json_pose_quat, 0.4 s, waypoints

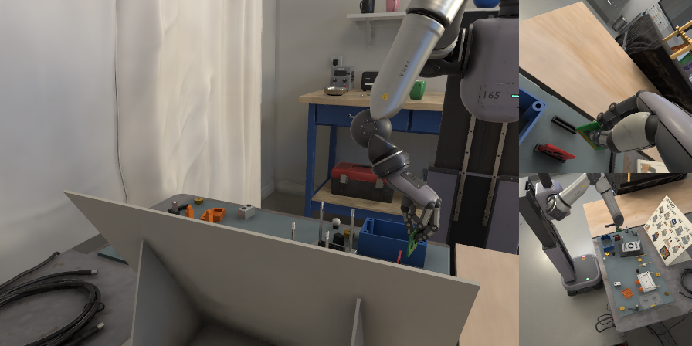R 439 -123 842, 0 0 -100, 25 97 0, 0, tips 13 33 105, 20 45 105, 6 46 106, -8 35 48. Base. Camera 1098 -103 1146, -85 -43 -31, -45 89 0
{"arm": {"position": [0.439, -0.123, 0.842], "rotation": [0.001, 0.125, 0.992, 0.001], "gripper": 0.000, "thumb": [0.013, 0.033, 0.105], "index": [0.020, 0.045, 0.105], "middle": [0.006, 0.046, 0.106], "ring": [-0.008, 0.035, 0.048]}, "base": [0.000, 0.000, 0.000]}

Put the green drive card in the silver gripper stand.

{"arm": {"position": [0.494, -0.207, 0.879], "rotation": [0.000, 0.509, 0.861, 0.001], "thumb": [0.012, 0.044, 0.101], "index": [0.020, 0.042, 0.104], "middle": [0.005, 0.040, 0.103], "ring": [-0.008, 0.035, 0.049]}}
